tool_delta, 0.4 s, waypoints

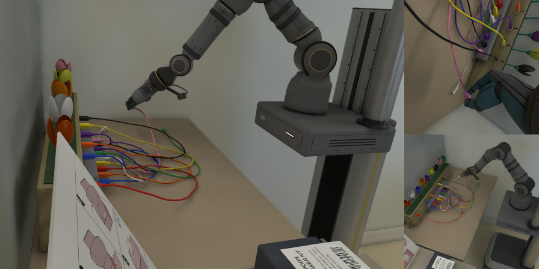R -196 314 1114, -48 62 62, -63 25 -73, 0, tips 7 30 104, 14 49 105, 5 38 53. Base. Camera 413, 3 33 94, 100 -10 0

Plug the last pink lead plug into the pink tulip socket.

R467567479478480446499t500514494i503485493m500500500
